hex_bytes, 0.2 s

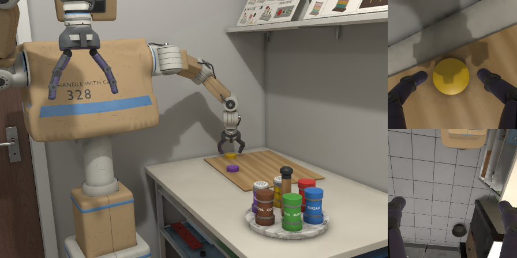R -265 99 962, 0 100 0, 88 0 48, 126, tips 0 -74 146, 0 74 147. L 159 526 1921, 4 83 56, 100 0 -6, 70, tips 0 43 146, 0 -43 147. Base. Camera 568, -1 21 98, 100 4 0

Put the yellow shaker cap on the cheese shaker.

80080080080080080000080080080080080080079F7FE8818008008008058007D980080082F800800800800
